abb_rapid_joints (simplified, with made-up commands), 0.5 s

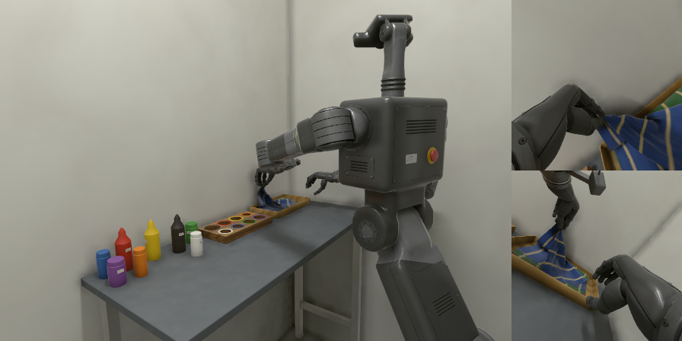R joints 19 37 -24 93 40 -23 1, 586 -237 101, 55 21 -81, 76 28 59, 36, tips 15 21 125, 21 73 126, 4 73 126, -13 73 122, -28 75 109. L joints 74 0 -92 51 14 -60 88, 699 -16 139, 43 6 -90, -89 -13 -44, 0, tips 14 -40 124, 22 -51 126, 4 -49 124, -12 -50 121, -27 -49 109. Torso joints 392. Base. Camera -572 827 448, 84 -53 -16, -54 -84 -3
T_ROB_R: MoveAbsJ [19.3,36.9,-23.5,93.0,40.4,-23.3,0.6], v10, fine, tool0;
T_ROB_R: g_MoveTo 36.4;
T_ROB_R: Set_thumb [14.6,21.2,124.6];
T_ROB_R: Set_index [21.0,72.6,125.6];
T_ROB_R: Set_middle [4.0,72.7,125.5];
T_ROB_R: Set_ring [-12.7,73.2,121.9];
T_ROB_R: Set_little [-28.0,74.6,109.3];
T_ROB_L: MoveAbsJ [74.4,-0.5,-92.5,51.4,13.8,-59.6,87.6], v10, fine, tool0;
T_ROB_L: g_MoveTo 0.0;
T_ROB_L: Set_thumb [14.2,-40.2,123.8];
T_ROB_L: Set_index [22.1,-51.0,125.9];
T_ROB_L: Set_middle [3.9,-49.0,124.5];
T_ROB_L: Set_ring [-11.9,-50.3,120.5];
T_ROB_L: Set_little [-27.2,-48.8,109.4];
Set_torso [392.3];
Set_base [0.0,0.0,0.0];

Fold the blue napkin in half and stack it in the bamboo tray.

T_ROB_R: g_MoveTo 36.7;
T_ROB_R: Set_thumb [14.8,21.0,124.7];
T_ROB_R: Set_index [20.9,72.7,125.6];
T_ROB_R: Set_middle [4.1,72.8,125.5];
T_ROB_R: Set_ring [-12.6,73.3,121.8];
T_ROB_R: Set_little [-28.0,74.8,109.3];
T_ROB_L: MoveAbsJ [72.1,-0.4,-93.7,50.2,9.2,-57.8,91.1], v50, fine, tool0;
T_ROB_L: Set_thumb [16.8,-56.2,117.3];
T_ROB_L: Set_index [20.0,-39.0,121.2];
T_ROB_L: Set_middle [4.2,-46.0,123.0];
T_ROB_L: Set_ring [-12.5,-50.5,121.3];
T_ROB_L: Set_little [-27.1,-49.5,109.3];
Set_base [0.0,0.1,0.0];
